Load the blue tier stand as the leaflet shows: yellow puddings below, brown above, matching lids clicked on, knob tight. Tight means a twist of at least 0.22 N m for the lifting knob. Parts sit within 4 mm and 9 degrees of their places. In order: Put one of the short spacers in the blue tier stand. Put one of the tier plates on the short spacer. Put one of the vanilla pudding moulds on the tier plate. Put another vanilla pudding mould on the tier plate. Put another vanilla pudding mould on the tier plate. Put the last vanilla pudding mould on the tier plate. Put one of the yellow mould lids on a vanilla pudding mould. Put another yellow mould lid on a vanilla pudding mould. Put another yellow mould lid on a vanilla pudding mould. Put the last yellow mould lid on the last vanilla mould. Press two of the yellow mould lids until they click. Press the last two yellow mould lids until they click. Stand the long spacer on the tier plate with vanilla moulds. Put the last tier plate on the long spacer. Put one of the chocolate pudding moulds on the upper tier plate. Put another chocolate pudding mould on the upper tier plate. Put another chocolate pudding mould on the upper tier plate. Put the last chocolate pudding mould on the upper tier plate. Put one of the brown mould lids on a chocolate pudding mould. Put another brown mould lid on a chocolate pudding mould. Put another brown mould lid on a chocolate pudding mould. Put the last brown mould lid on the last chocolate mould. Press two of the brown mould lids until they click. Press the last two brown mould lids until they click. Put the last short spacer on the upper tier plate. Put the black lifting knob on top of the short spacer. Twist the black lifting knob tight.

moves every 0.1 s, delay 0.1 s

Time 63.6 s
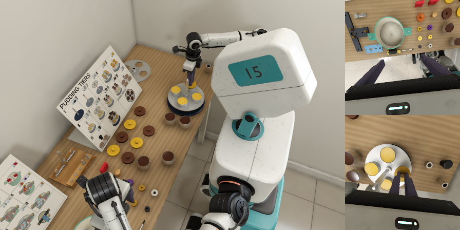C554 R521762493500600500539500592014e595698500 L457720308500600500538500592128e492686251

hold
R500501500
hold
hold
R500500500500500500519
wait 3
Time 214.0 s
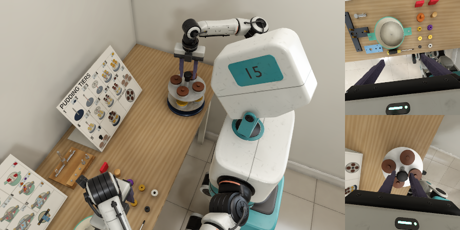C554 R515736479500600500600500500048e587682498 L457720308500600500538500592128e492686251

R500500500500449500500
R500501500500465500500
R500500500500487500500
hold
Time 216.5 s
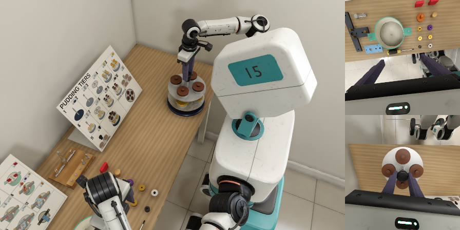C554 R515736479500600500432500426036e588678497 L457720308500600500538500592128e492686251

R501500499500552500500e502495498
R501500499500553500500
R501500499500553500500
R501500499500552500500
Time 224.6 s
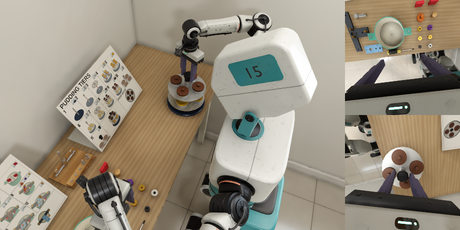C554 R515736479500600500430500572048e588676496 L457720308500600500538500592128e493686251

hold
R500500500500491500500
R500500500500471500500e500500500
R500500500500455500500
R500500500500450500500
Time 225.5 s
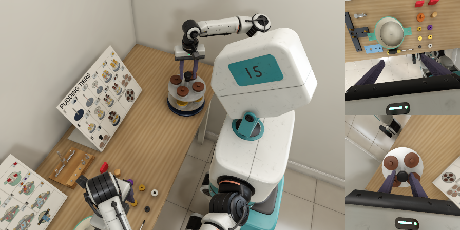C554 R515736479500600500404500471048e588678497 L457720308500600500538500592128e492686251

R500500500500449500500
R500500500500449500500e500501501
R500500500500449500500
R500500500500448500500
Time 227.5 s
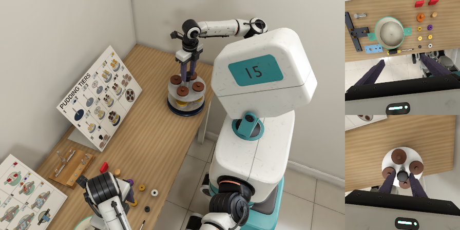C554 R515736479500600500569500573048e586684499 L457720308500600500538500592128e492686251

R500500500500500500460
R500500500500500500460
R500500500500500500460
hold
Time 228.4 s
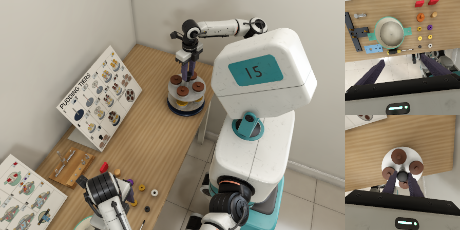C554 R515736479500600500577500564036e586683498 L457720308500600500538500592128e492686251

R500500500500552500500
R500500500500552500500e501496499
R500500500500552500500
R500500500500553500500
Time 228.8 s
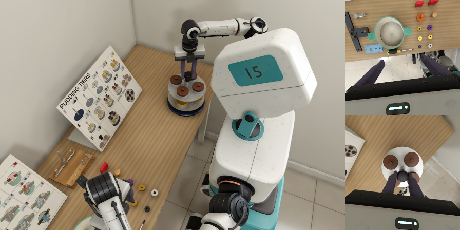C554 R515736479500600500600500492036e587682498 L457720308500600500538500592128e492686251

R501500500500553500500
R501500500500552500500e502496499
R501500500501552500500
R501500500501553500500
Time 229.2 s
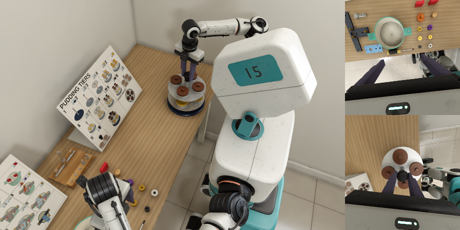C554 R515736479500600500563500422036e587681498 L457720308500600500538500592128e492686251

R501500500500553500500
R501500500500552500500e501495498
R501500500501552500500
R501500499500553500500
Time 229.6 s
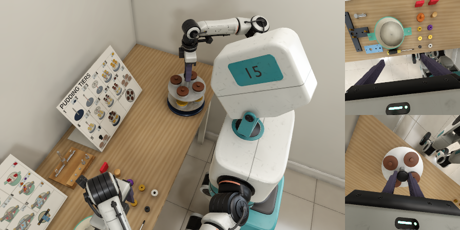C554 R515736479500600500487500401036e588680497 L457720308500600500538500592128e492686251

R501500499500553500500
R501500499500552499500e500496499
R501500499500552499500
R501500499500553499500
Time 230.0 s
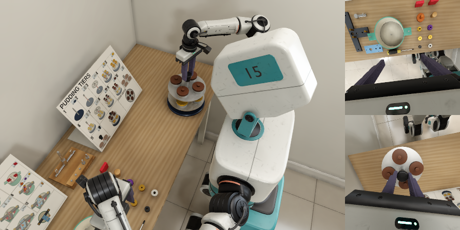C554 R515736479500600500419500441036e588679497 L457720308500600500538500592128e492686251

R501500499500553499500e501494498
R501500499500552499500
R501500499500552499500
R500500499500545499500
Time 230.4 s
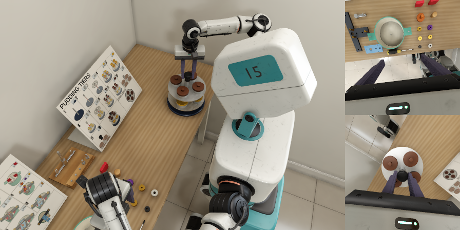C554 R515736479500600500401500517036e588677497 L457720308500600500538500592128e492686251

R500500499500525499500
hold
R500500499
hold
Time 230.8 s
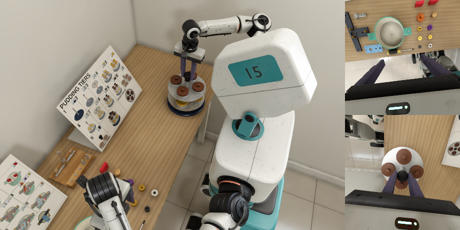C554 R515736479500600501411500545036e588677496 L457720308500600500538500592128e492686251

R500500499499502500517
hold
hold
hold
hold
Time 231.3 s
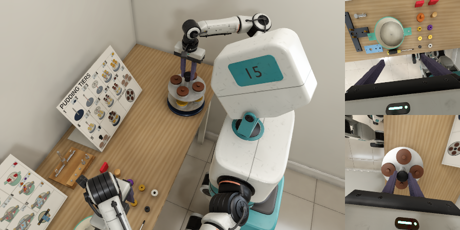C554 R515736479500600500411500546052e588677496 L457720308500600500538500592128e492686251

hold
R500496500
R501487499e500492497
R502477496
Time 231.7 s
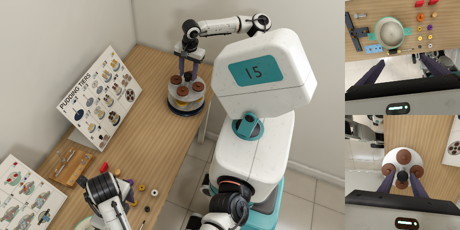C554 R515735479500600500412500547053e588676496 L457720308500600500538500592128e492686251

R505467490
R509464482
R513468472
R517476466
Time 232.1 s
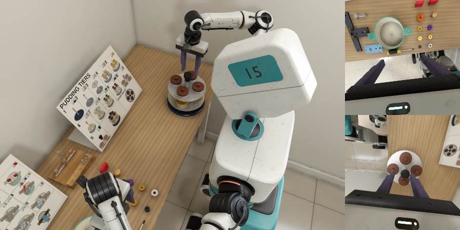C554 R518721473500600500412500547053e589670494 L457720308500600500538500592128e492686251

R518484464
R516492468
R511501479e503494497
R506505489
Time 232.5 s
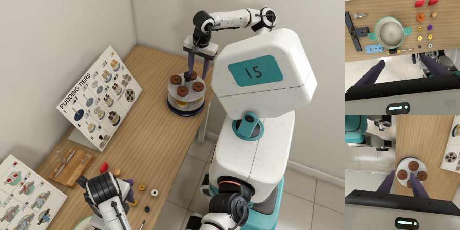C554 R525715460500600501412499547053e590667492 L457720308500600500538500592128e492686251

R502504495
hold
hold
hold
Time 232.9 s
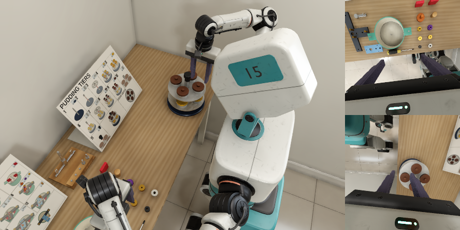C554 R526716456500600500412500547053e590667492 L457720308500600500538500592128e492686251

hold
hold
hold
hold
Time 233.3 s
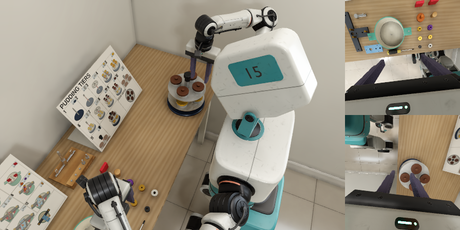C554 R526716456500600500412500547053e590667492 L457720308500600500538500592128e492686251

hold
hold
hold
hold
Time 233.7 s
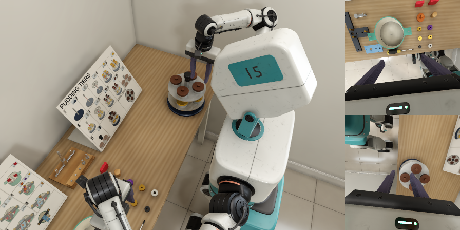C554 R526716456500600500412500547053e590667492 L457720308500600500538500592128e492686251

done
